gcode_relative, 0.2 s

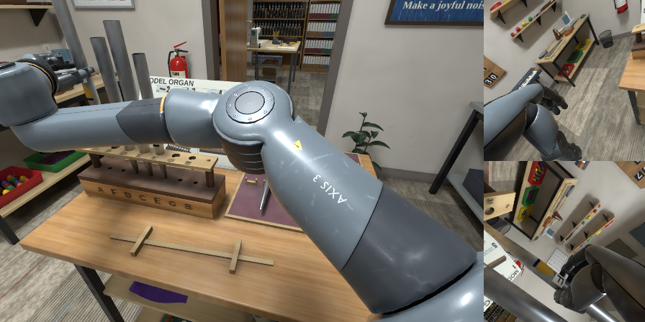R 784 51 360, 71 -70 1, 70 71 -1, 19, tips 18 31 123, 25 66 124, 6 65 124, -14 43 56. L 458 442 287, 1 0 -100, -95 -31 -1, 68, tips 17 -4 124, 27 -89 125, 6 -89 125, -13 -40 66. Base. Head -25 33. Camera 131 -38 475, 76 -36 -54, -43 -90 0

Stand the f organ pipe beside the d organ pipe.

T1 G91 G1 X0.4 Y-0.4 Z-1.3 A-0.3 B0.0 C-0.2 S4.0
T2 G91 G1 X0.0 Y0.0 Z0.0 A0.0 B0.0 C0.0 S67.9
